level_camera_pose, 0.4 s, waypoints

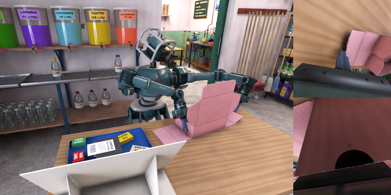R 229 550 809, 24 79 -56, 92 0 40, 2. L 592 541 1018, -31 94 -16, -85 -35 -40, 0. Base. Camera 1429, 0 40 92, 100 0 0
R557638452524579444592500540002 L648635504469594484415465460000 B500500500

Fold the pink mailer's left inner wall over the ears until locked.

R558639453525579444592500540000 L640629501445579473428438467000
